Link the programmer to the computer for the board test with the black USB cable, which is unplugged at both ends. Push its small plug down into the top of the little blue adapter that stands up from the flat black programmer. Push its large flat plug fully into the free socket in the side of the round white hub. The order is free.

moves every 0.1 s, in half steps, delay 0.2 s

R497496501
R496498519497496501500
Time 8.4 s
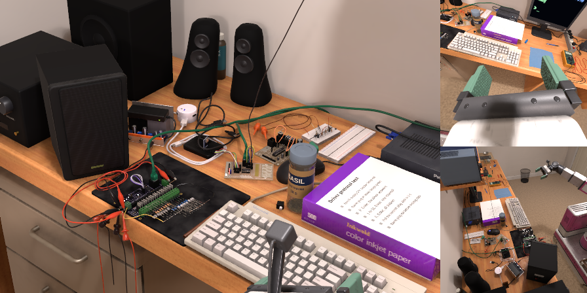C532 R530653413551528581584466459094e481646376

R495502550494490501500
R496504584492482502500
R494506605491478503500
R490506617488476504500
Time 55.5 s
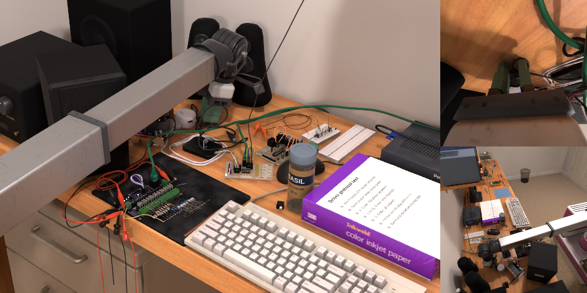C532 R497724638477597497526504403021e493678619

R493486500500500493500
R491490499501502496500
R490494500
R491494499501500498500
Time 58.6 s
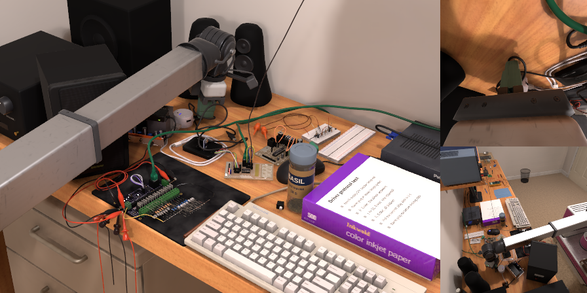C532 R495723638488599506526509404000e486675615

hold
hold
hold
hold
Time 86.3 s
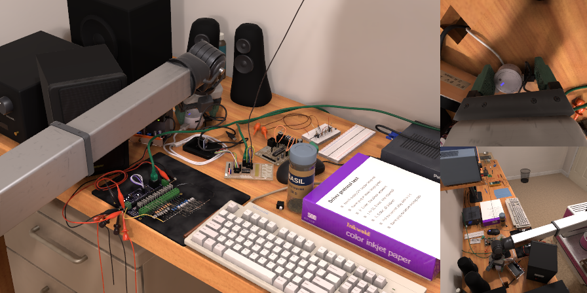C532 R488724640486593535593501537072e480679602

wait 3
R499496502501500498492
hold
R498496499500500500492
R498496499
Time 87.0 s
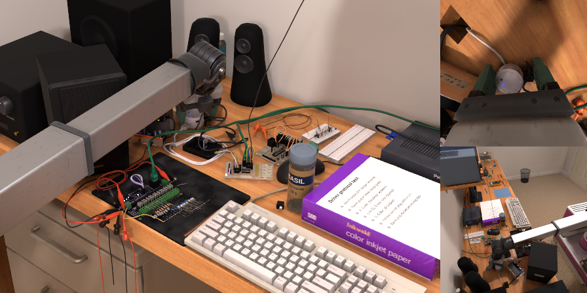C532 R488724640486593535593500537068e480679602

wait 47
R498496499500500500511
hold
hold
hold
hold
hold
hold
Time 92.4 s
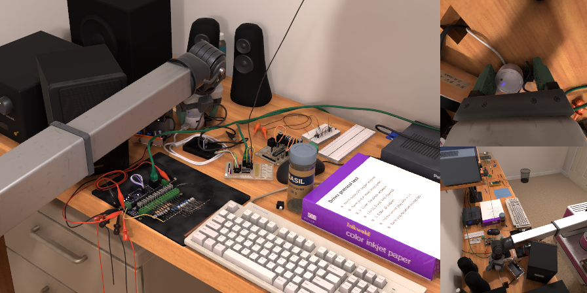C532 R488724640486593535593501537068e480679602

hold
R497484501
R497470501
R498454499
R500452500499496497494
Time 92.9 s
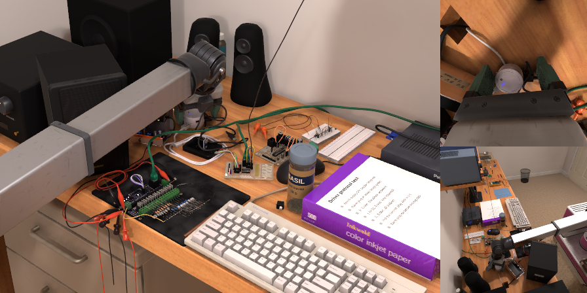C532 R488722640486593535593501537079e480677603

R506456499499476494500
R513466499497454491492
R519478496495438487492
R521488497494428484500
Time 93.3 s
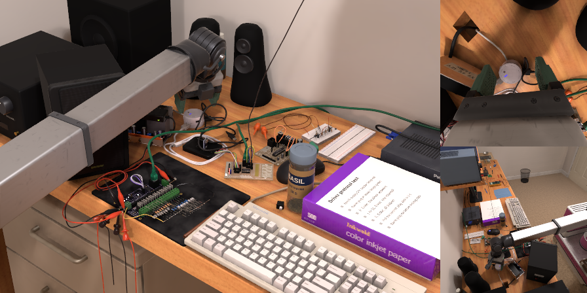C532 R489714640485593533588498547071e483669604

R524496497494422484492
R525500495493422485500
R525506495492422487492
R525508495491422489500
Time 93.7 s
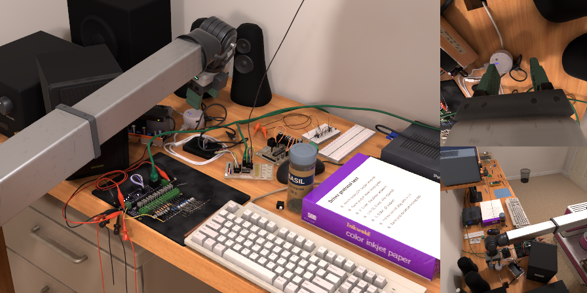C532 R494712639481596520554493584057e489667610

R524510497491426489492
R522508496490432490500
R518506498491442492492
R516502499495456494500
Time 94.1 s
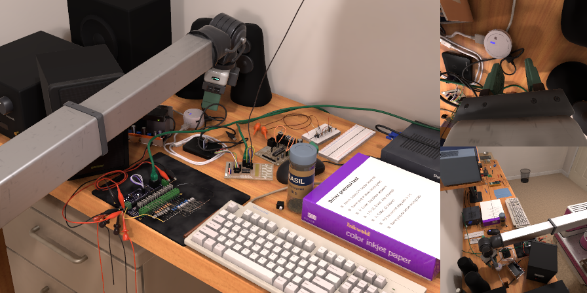C532 R499715639483598504504496600041e493668617

R507500497498476496492
hold
R497496501500498500495
R499494502500500500500
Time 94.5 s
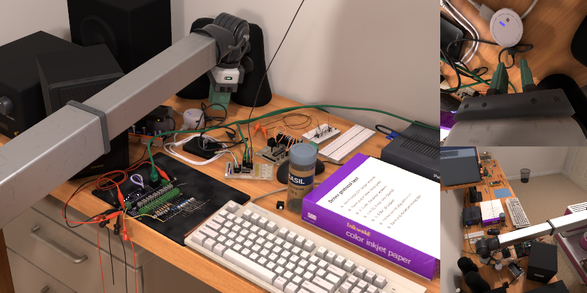C532 R502716638486599497478500598025e494669619

hold
R498496499
hold
hold
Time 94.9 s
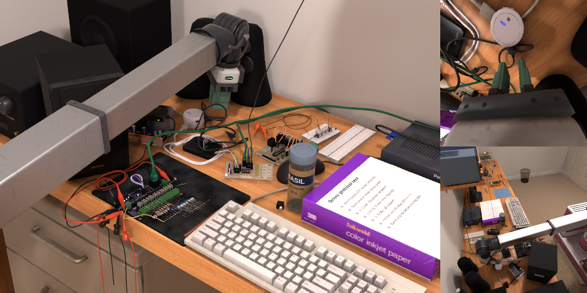C532 R502716638486599497478500597020e494669620

hold
R496504499
R493512500
R490520500501502498500
R490520500
R489522498
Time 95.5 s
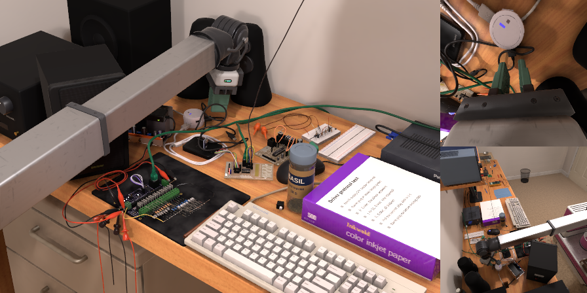C532 R501719638487599497478500598020e493672620

R492520497
R492518497
R497512498
R497506498
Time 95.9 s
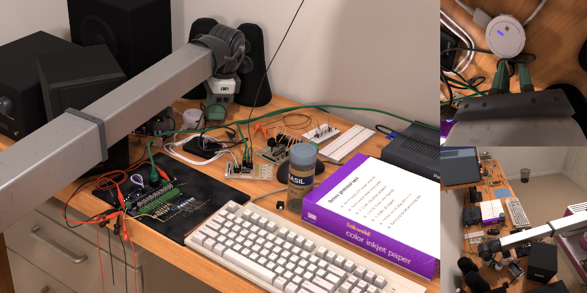C532 R500724638487599497479500598020e491676619

hold
hold
hold
R498500499
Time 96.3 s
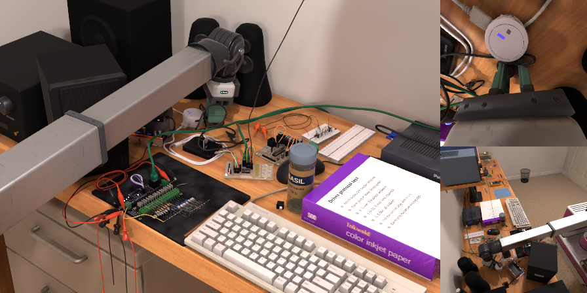C532 R500725638487599497479500598020e491677619

R498500499500500500493
R498500499
hold
hold
hold
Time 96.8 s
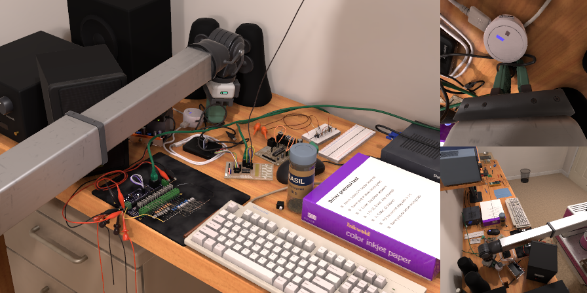C532 R500725638487599497479500598015e491677619

R497496501
R498494499500500500496
R500494500500500500509
R503494499
R504494501
R504494501
hold
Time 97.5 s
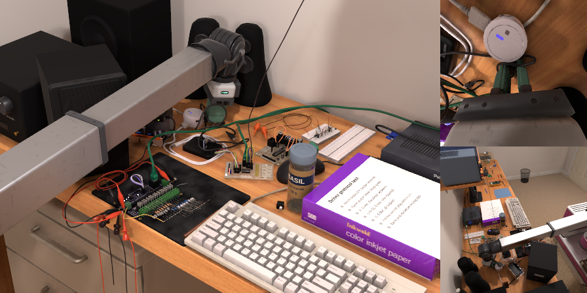C532 R501725638487599497479500598016e492677619

R502496501
hold
hold
hold
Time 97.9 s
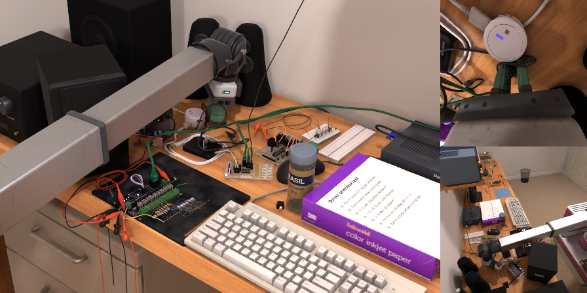C532 R501725638486599497479500598016e493677619

R498494499501500496500
R498494499500500493500
R498494499501500491500
R498494499502500494510
R498494499502500497504
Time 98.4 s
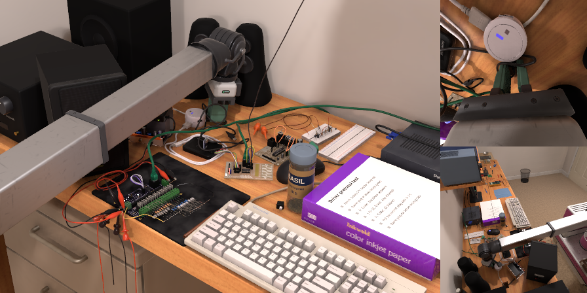C532 R501725638490599497479500598016e491677619

R497496501
hold
R497494501
R498482499
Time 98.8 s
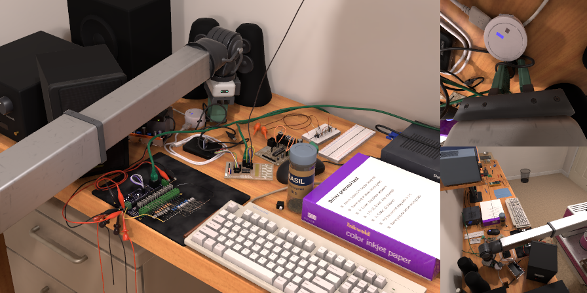C532 R501724638492600499479500598020e490677618

R498470499
R500458500
R500450500
R500446500498500503500
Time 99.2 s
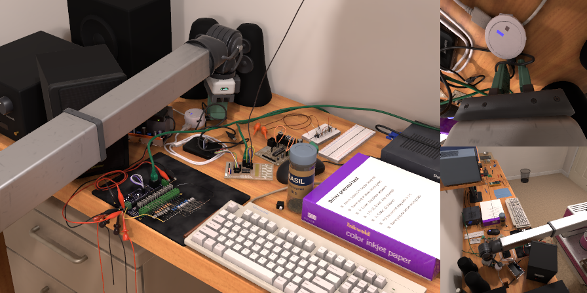C532 R501721638492600498479500598020e490672618

R500450500498500506500
R502460501498500506500
R500468500499500504500
R500480500
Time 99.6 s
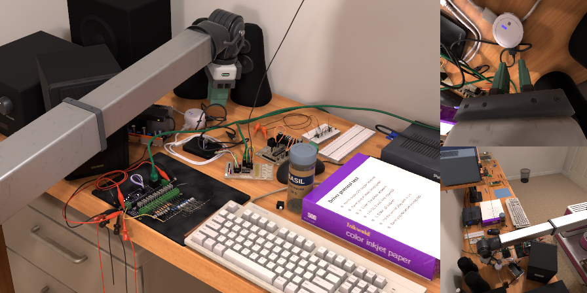C532 R502712638489599498479500598020e492664619

hold
hold
R510492485499520497500
R525486471500542490500
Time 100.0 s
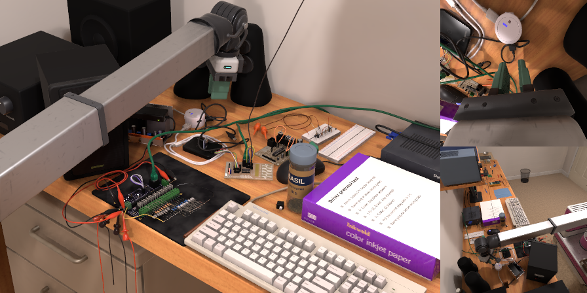C532 R502709638487599497479500598020e493663619

R537482457499562484500
R541480451498572482500
R540484445497580483500
R535488442495582487500
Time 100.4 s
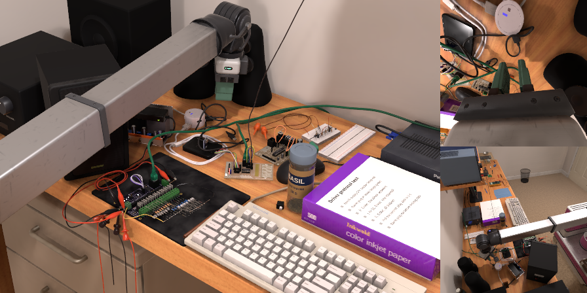C532 R507707632494600500510501599020e495660611

R529494440493582488500
R523496438494582491500
R511498437494578491500
R500502437491572492500
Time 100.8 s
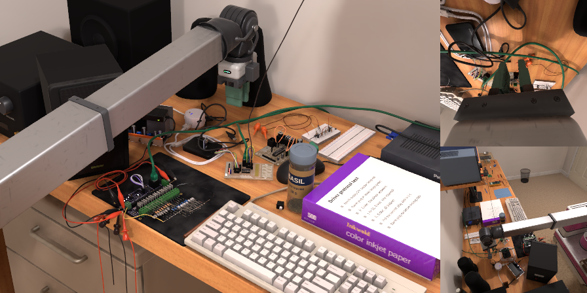C532 R515705621503600497562501578020e498659601

R475508444493550493500
R457516456493526495500
R451530469495512497500
R461542478494508498500
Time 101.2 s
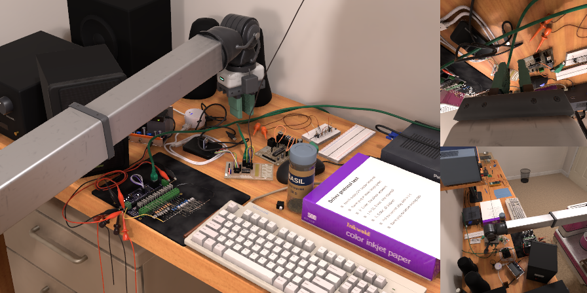C532 R513707609505599491589500545020e493662593

R481550492
R499550504498500499500
R514540512
R517526514
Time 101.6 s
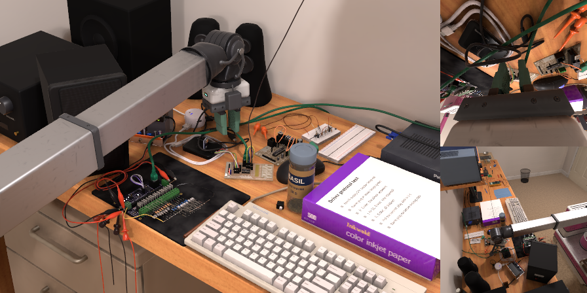C532 R508716605506599487591500541020e489671592

R519510515
R517504514
R514500512
R510500507
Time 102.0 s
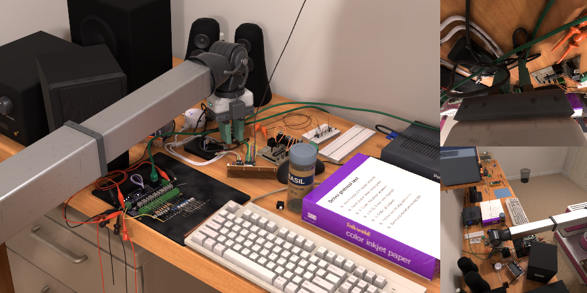C532 R511721608506599487591500541019e493674595

hold
hold
R499496502
hold
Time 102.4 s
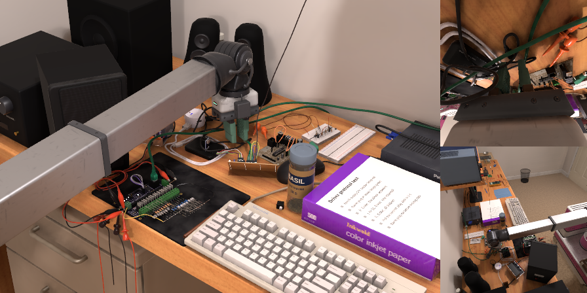C532 R513722610506599487591500541019e494674596

hold
R497490498
R497484498
R496476495
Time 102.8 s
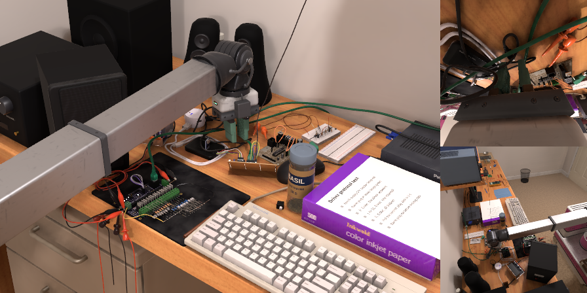C532 R513722610506599487591500541019e494674596

R495472494503502499500
R491468492
R488470492
R485472490
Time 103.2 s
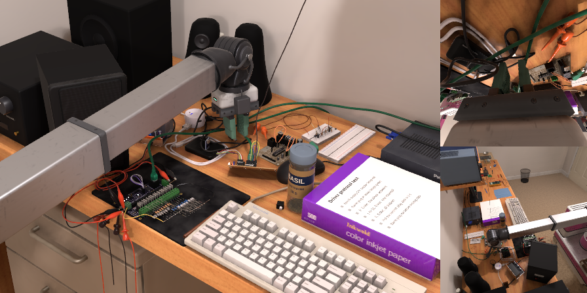C532 R512717609506599488591499540020e493670595

R483476489
R482480488
R481484489
R481488489
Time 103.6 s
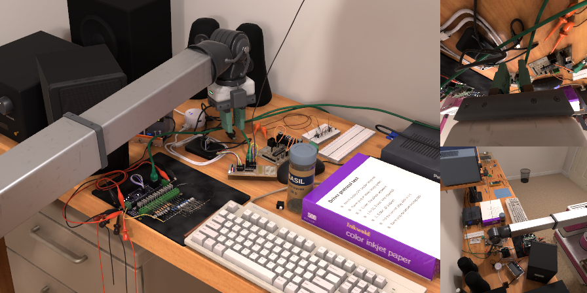C532 R510713607506599488591499540020e491666593

R484490491
hold
hold
hold
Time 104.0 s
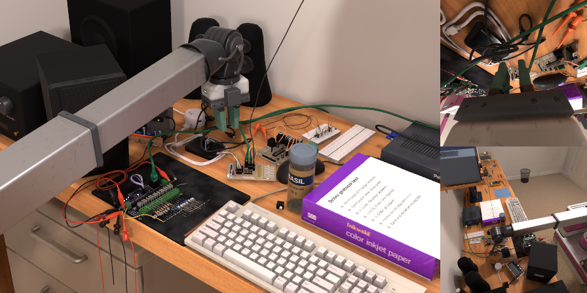C532 R507711605506599488591499540020e488665591

hold
R498498499500508500500
R496500499497516501500
R496504499497524501500
R496508499498524499500
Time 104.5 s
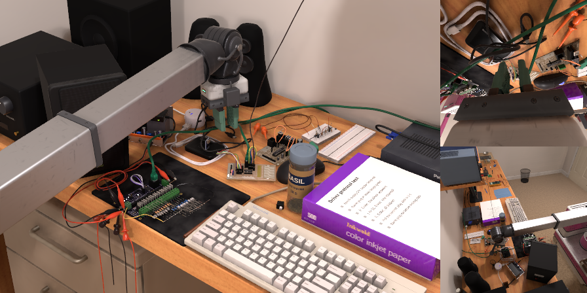C532 R507711605505599488593499537020e488665591

R497518498500516500500
R498528499
R500532500500502500500
R500528500
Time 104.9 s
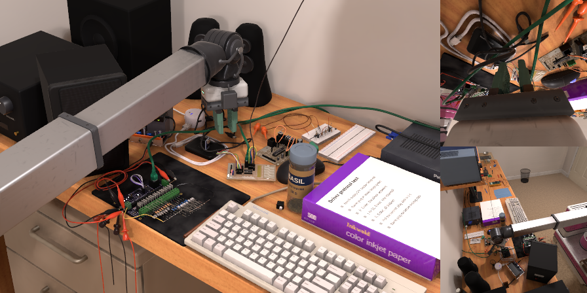C532 R506715605503599486597500525020e489669592

R497522501
R497514501
R502504504
R508496506
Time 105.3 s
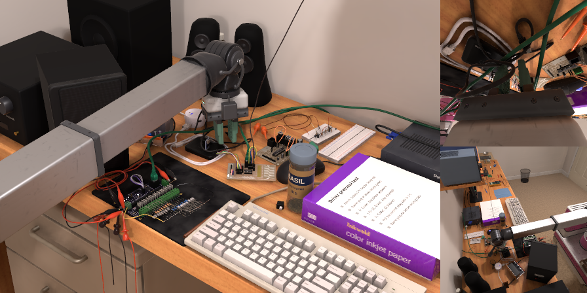C532 R506721605503599486597500524020e489674592

R513492509
R515490510500496500500
R514492512500488500500
R514494512500482500500
